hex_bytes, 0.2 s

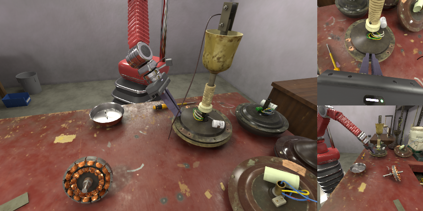R 94 404 541, 58 79 -21, -33 0 -94, 9. Camera 479, 2 57 82, 100 -4 0

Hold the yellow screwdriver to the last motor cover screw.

7FA7ED7FC7AC80786AFFF
